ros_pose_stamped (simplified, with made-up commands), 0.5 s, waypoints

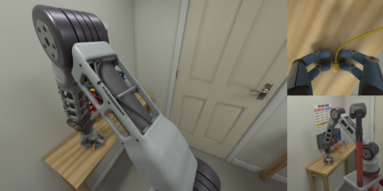R 779 105 826, 14 -10 -99, -60 -80 0, 22, tips 19 -19 131, 18 19 130, -18 19 130, -18 -19 131. Base. Camera 277 132 1414, 65 -56 -51, -65 -76 0
pose: {position: {x: 0.7788, y: 0.1048, z: 0.8261}, orientation: {x: 0.944, y: -0.317, z: 0.083, w: 0.025}}
gripper: {position: 0.0217}
thumb: {thumb_x: 0.0186, thumb_y: -0.0188, thumb_z: 0.1305}
index: {index_x: 0.0184, index_y: 0.0189, index_z: 0.1303}
middle: {middle_x: -0.0184, middle_y: 0.0187, middle_z: 0.1302}
ring: {ring_x: -0.0184, ring_y: -0.0191, ring_z: 0.1307}
base: {forward: 0.0000, left: 0.0000, turn_left: 0.000}

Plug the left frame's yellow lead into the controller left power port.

pose: {position: {x: 0.7788, y: 0.1049, z: 0.8262}, orientation: {x: 0.944, y: -0.317, z: 0.083, w: 0.025}}
gripper: {position: 0.0054}
thumb: {thumb_x: 0.0186, thumb_y: -0.0111, thumb_z: 0.1305}
index: {index_x: 0.0184, index_y: 0.0096, index_z: 0.1303}
middle: {middle_x: -0.0184, middle_y: 0.0127, middle_z: 0.1304}
ring: {ring_x: -0.0184, ring_y: -0.0123, ring_z: 0.1304}
